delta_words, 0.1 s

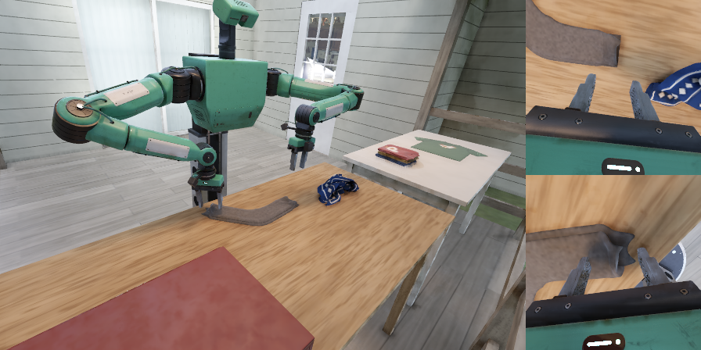R -164 554 847, 9 100 -1, -99 9 14, 67. L 170 418 958, -6 100 -5, 74 7 67, 49. Base. Camera 1391, 3 44 90, 100 -7 0

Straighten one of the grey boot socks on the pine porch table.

R down 11 L right 0 B500500500
